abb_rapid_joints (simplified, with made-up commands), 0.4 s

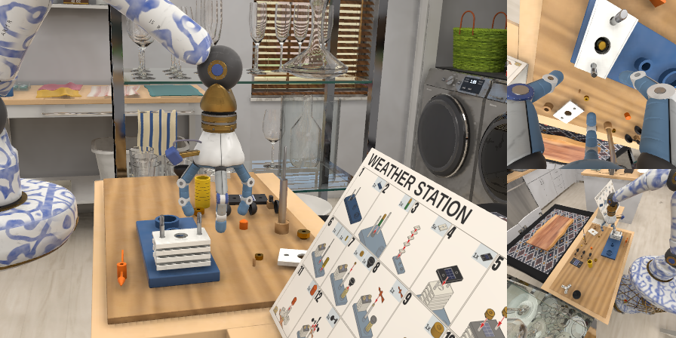R joints 39 29 15 100 -11 52 -103, 475 -217 995, -1 -1 -100, 10 99 -2, 93, tips 0 -55 147, 47 27 146, -47 27 146. Torso joints 579. Base. Camera 281 -1132 1336, 26 93 -27, 96 -26 3
MoveAbsJ [38.9,29.1,15.5,100.0,-10.7,52.3,-102.8], v10, fine, tool0;
g_MoveTo 92.5;
Set_thumb [0.0,-54.6,146.5];
Set_index [46.6,27.1,146.0];
Set_middle [-47.0,26.9,146.1];
Set_torso [579.5];
Set_base [0.0,0.0,0.0];

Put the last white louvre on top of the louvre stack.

MoveAbsJ [28.9,48.2,12.2,69.5,-10.5,63.2,-87.8], v400, fine, tool0;
g_MoveTo 93.5;
Set_thumb [0.0,-55.1,146.5];
Set_index [47.1,27.5,146.0];
Set_middle [-47.6,27.2,146.1];
